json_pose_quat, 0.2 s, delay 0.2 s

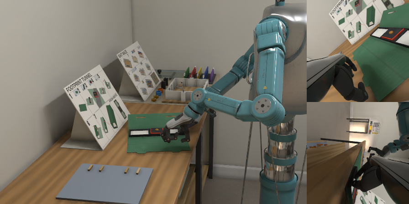R 424 165 18, 72 33 -61, -34 93 11, 0, tips 13 37 124, 16 58 126, 6 44 74. L 376 365 38, 0 0 -100, -91 -41 0, 25, tips 16 -19 107, 16 -75 108, 6 -43 73. Base. Camera -154 1827 733, 37 -87 -32, -92 -38 -3
{"right": {"position": [0.424, 0.165, 0.018], "rotation": [0.423, -0.130, 0.888, 0.126], "gripper": 0.000, "thumb": [0.013, 0.037, 0.124], "index": [0.016, 0.058, 0.126], "middle": [0.006, 0.044, 0.074]}, "left": {"position": [0.376, 0.365, 0.038], "rotation": [0.000, -0.839, 0.544, 0.000], "gripper": 0.025, "thumb": [0.016, -0.019, 0.107], "index": [0.016, -0.075, 0.108], "middle": [0.006, -0.043, 0.073]}, "base": [0.000, 0.000, 0.000]}

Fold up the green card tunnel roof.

{"right": {"position": [0.425, 0.163, 0.008], "rotation": [0.418, -0.129, 0.891, 0.123], "gripper": 0.002, "thumb": [0.021, 0.033, 0.125], "index": [0.015, 0.058, 0.125]}, "left": {"position": [0.376, 0.368, 0.024], "rotation": [0.001, -0.836, 0.548, -0.001], "gripper": 0.029, "thumb": [0.015, -0.017, 0.107], "index": [0.016, -0.078, 0.107], "middle": [0.006, -0.043, 0.074]}}
